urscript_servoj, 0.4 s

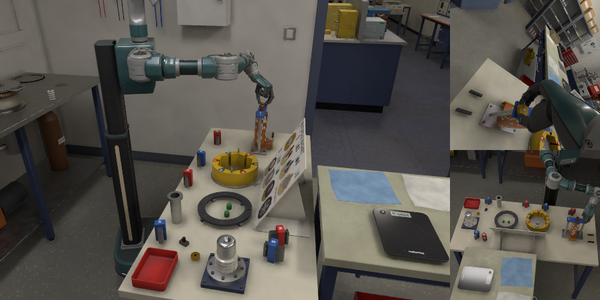R joints 90 10 -97 78 56 -98 94, 622 10 1021, -9 -15 -98, 86 -51 0, 19, tips 12 31 124, 23 63 125, 6 67 125, -10 40 62, -21 39 56. Torso joints 756. Base. Camera 193 -1598 1601, 13 88 -46, 99 -15 0
servoj([1.5689, 0.1769, -1.6865, 1.3567, 0.9734, -1.7054, 1.6467])
rq_move(203)
set_thumb([0.012, 0.031, 0.124])
set_index([0.023, 0.063, 0.125])
set_middle([0.006, 0.067, 0.125])
set_ring([-0.010, 0.040, 0.062])
set_little([-0.021, 0.039, 0.056])
set_torso([0.756])
set_base([0.000, 0.000, 0.0000])

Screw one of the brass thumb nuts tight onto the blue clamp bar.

servoj([1.5524, 0.1181, -1.6619, 1.2497, 1.0019, -1.8103, 1.7553])
rq_move(255)
set_thumb([0.019, 0.058, 0.114])
set_index([0.021, 0.052, 0.121])
set_middle([0.005, 0.051, 0.119])
set_ring([-0.010, 0.040, 0.059])
set_little([-0.021, 0.040, 0.053])
set_base([0.000, 0.000, -0.0002])
